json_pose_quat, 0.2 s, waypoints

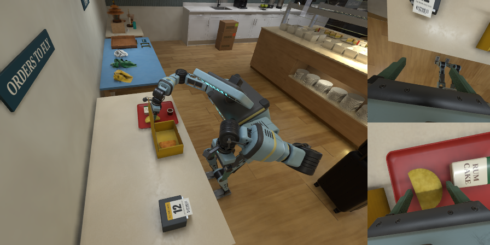R 607 -265 33, 30 0 -95, 0 -100 1, 85. L 414 394 263, 0 0 -100, 0 -100 0, 110. Base. Camera 712 734 893, -25 -69 -68, -95 30 5
{"right": {"position": [0.607, -0.265, 0.033], "rotation": [0.002, 0.988, 0.003, 0.153], "gripper": 0.085}, "left": {"position": [0.414, 0.394, 0.263], "rotation": [0.000, 1.000, 0.001, 0.000], "gripper": 0.110}, "base": [0.000, 0.000, 0.000]}

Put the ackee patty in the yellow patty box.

{"right": {"position": [0.607, -0.265, 0.026], "rotation": [0.001, 0.988, 0.003, 0.153]}}
